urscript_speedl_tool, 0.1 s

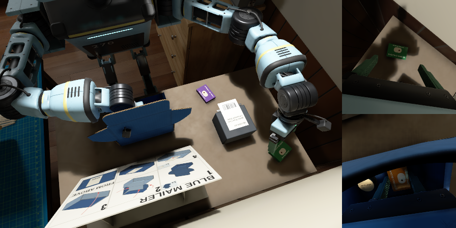R -146 710 269, 1 100 0, -96 1 -29, 51. L 385 643 187, 24 93 -28, -76 0 -65, 110. Base. Camera 735, 0 92 40, 100 0 0

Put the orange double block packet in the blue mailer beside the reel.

speedl(in_tool([0.000, 0.000, 0.000, 0.00, 0.00, 0.00]), a=5) # right
rq_move(115) # right
speedl(in_tool([0.000, 0.000, 0.000, 0.00, 0.00, 0.00]), a=5) # left
rq_move(1) # left
set_base([0.000, 0.000, 0.00])
